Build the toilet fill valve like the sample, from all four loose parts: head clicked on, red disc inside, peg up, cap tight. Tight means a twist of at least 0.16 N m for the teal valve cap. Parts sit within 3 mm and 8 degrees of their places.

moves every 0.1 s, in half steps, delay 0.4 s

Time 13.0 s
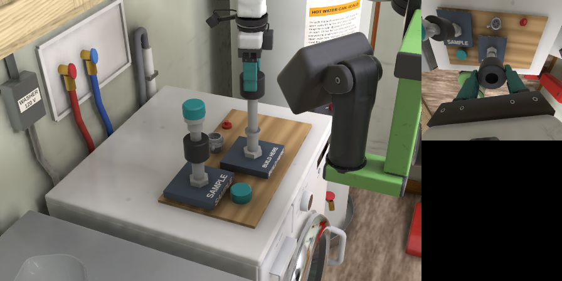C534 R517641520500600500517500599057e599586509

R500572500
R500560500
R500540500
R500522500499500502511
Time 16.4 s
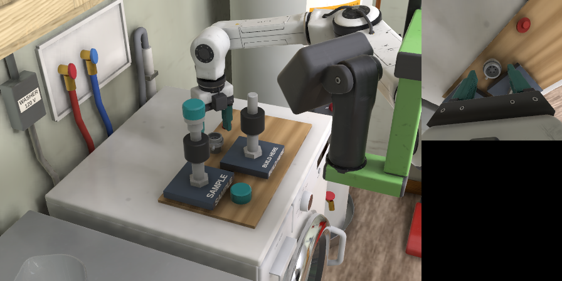C534 R494683534500600500586500551068e572609512

hold
hold
hold
R500498500500500500467
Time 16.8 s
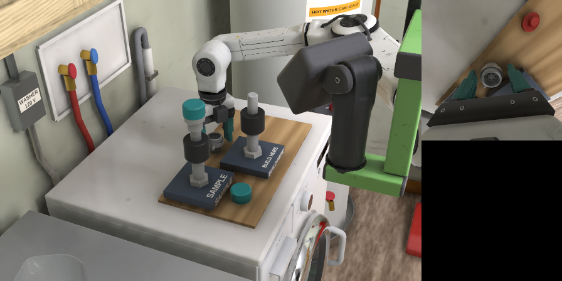C534 R494691534500600500586500551068e572613512

hold
hold
hold
hold
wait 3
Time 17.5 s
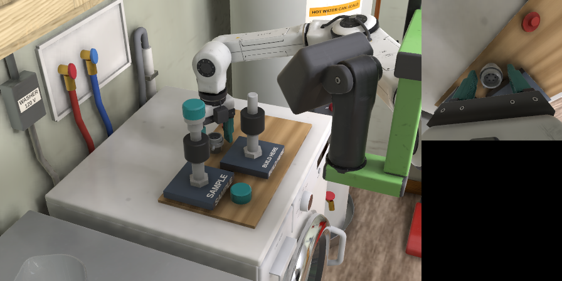C534 R494691534500600500586500551063e572614512

R500498500500498500490
R500484500500484500490
R501464498500464500500
R501440498500438500500
